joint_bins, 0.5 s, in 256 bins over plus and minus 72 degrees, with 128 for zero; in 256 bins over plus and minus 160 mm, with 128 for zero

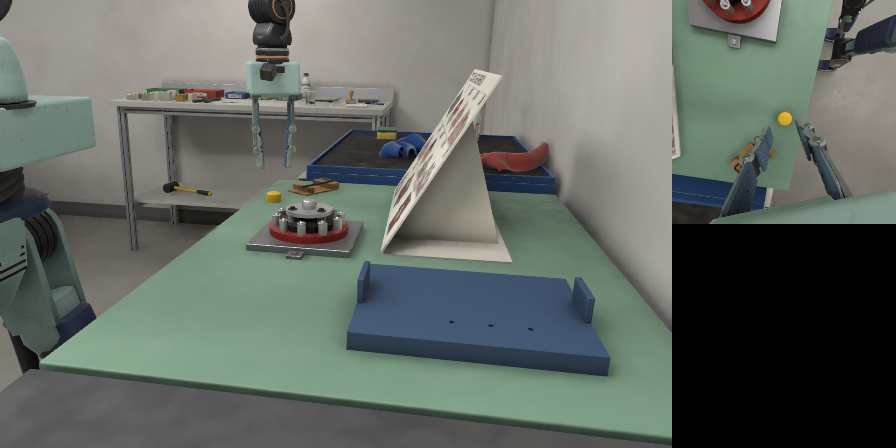R joints -55 39 -3 101 3 39 -64, 331 403 941, 0 1 -100, -91 -41 0, 42. Torso joints 437. Base. Camera 623 -681 1137, -14 95 -29, 99 15 2

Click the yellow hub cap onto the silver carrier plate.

127 135 127 130 130 119 136 78 128 128 128 128
